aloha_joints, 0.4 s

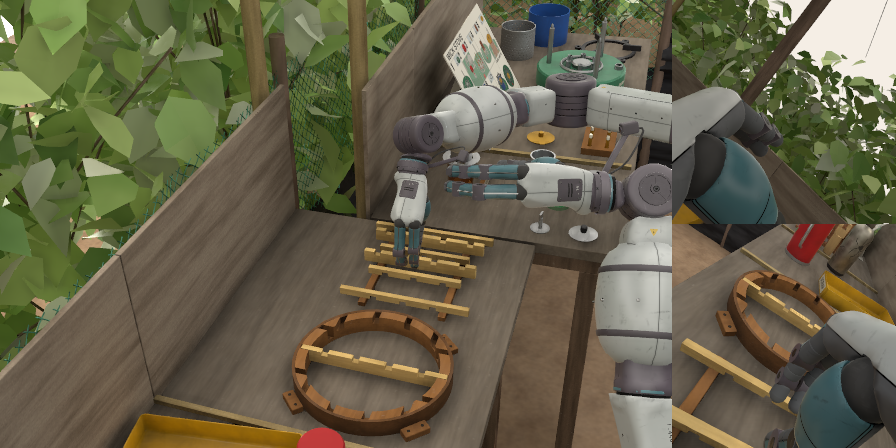R joints 115 45 -75 88 107 -63 -38, 813 -122 94, 0 7 -100, 25 97 7, 27, tips 21 34 153, 34 81 155, 9 82 154. L joints 89 37 -24 142 10 -92 112, 694 151 454, 81 -55 -19, -58 -76 -29, 119, tips 21 13 152, 30 -130 154, 6 -130 154. Torso joints 292. Camera 769 1303 1123, 12 -82 -55, -99 -11 -5
[1.554, 0.645, -0.423, 2.471, 0.171, -1.604, 1.954, 1.00, 0.021, 0.013, 0.152, 0.030, -0.130, 0.154, 0.006, -0.130, 0.154, 2.006, 0.781, -1.315, 1.545, 1.860, -1.108, -0.657, 0.23, 0.021, 0.034, 0.153, 0.034, 0.081, 0.155, 0.009, 0.082, 0.154, 0.292]

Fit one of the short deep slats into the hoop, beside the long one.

[1.555, 0.645, -0.423, 2.470, 0.171, -1.605, 1.954, 1.00, 0.021, 0.013, 0.152, 0.030, -0.130, 0.154, 0.006, -0.130, 0.154, 1.972, 0.869, -1.309, 1.569, 1.890, -1.120, -0.740, 0.23, 0.021, 0.034, 0.153, 0.034, 0.081, 0.155, 0.009, 0.082, 0.154, 0.291]
